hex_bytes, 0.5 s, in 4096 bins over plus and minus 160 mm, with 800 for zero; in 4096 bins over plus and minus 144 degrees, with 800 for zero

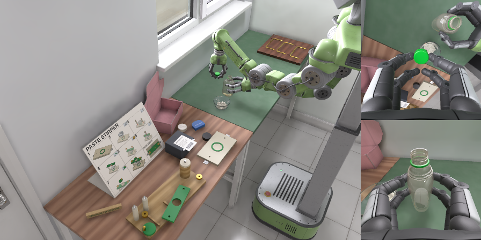R 317 1175 1656, -86 32 39, 41 0 91, 40, tips 18 -28 146, 18 28 146, -18 28 146, -18 -28 146. L 223 1053 1585, 0 100 0, 99 0 -14, 25, tips 18 21 146, 18 -20 147, -18 -9 143, -18 9 143. Base. Camera 1275, 0 67 75, 100 0 0

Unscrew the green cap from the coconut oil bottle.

800800800800800800CBD8008008008008008008008008008008008006DE69F7A57FE8017D7ECA8007D37F18008417DF8008437DF8007BD7DF800800800
